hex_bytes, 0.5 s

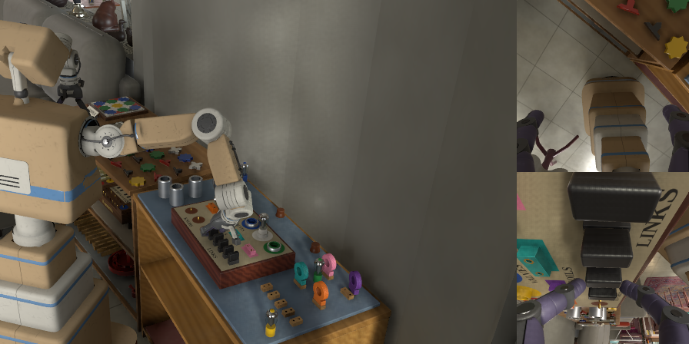R -76 976 1477, -32 77 55, -87 -1 -49, 36, tips 0 -27 146, 0 26 146. L -627 824 1920, 0 100 0, 97 0 -23, 126, tips 0 75 146, 0 -74 147. Base. Camera 1079, 3 46 89, 100 -6 0

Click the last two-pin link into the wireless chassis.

7DC7F77D382394480CAA88008008008008008007FE8047FF800800800000800800800800800800800800800
